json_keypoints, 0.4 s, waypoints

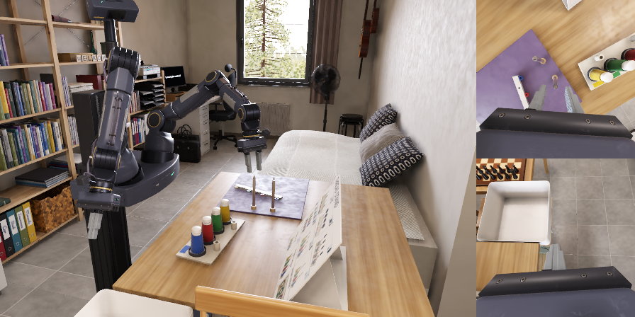R 227 -543 955, 6 -53 -85, -99 -10 0, 0. L 577 -7 1008, 13 -11 -98, -64 -77 0, 38. Base. Camera 866 -1249 1465, -26 91 -31, 96 28 0
{"right": {"points": [220.1, -479.2, 1056.3, 236.7, -541.7, 954.8, 216.8, -543.8, 954.8]}, "left": {"points": [560.8, 6.5, 1126.1, 558.3, -28.9, 1007.9, 595.3, 15.4, 1007.9]}, "base": [0.0, 0.0, 0.000]}

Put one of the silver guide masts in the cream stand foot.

{"right": {"points": [220.1, -479.2, 1056.2, 236.8, -541.8, 954.7, 216.7, -543.9, 954.7]}, "left": {"points": [560.5, 6.8, 1036.6, 558.2, -28.6, 918.4, 595.1, 15.7, 918.5]}, "base": [0.0, 0.1, 0.000]}
